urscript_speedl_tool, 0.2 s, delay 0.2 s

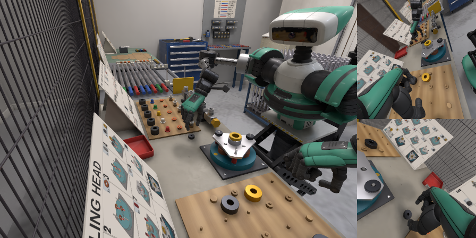R 68 419 703, 1 100 -1, -73 0 -68, 28, tips 15 17 124, 15 76 125, 6 43 74, -10 40 66, -21 39 60. L 304 336 316, 0 100 0, 75 0 -66, 23, tips 16 -20 106, 17 -73 107, 6 -44 74, -10 -40 67, -22 -39 60. Base. Camera 480, 1 48 88, 100 -1 0

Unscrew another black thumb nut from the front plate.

speedl(in_tool([0.184, -0.038, -0.073, -0.01, 0.00, 0.22]), a=5) # right
rq_move(183) # right
set_thumb([0.000, 0.000, 0.000]) # right
set_index([0.000, 0.000, 0.000]) # right
set_middle([0.000, 0.000, 0.000]) # right
set_ring([0.000, 0.000, 0.000]) # right
set_little([0.000, 0.000, 0.000]) # right
speedl(in_tool([0.000, 0.000, 0.000, 0.00, 0.00, 0.00]), a=5) # left
rq_move(192) # left
set_thumb([0.000, 0.000, 0.000]) # left
set_index([0.000, 0.000, 0.000]) # left
set_middle([0.000, 0.000, 0.000]) # left
set_ring([0.000, 0.000, 0.000]) # left
set_little([0.000, 0.000, 0.000]) # left
set_base([0.000, 0.000, 0.00])
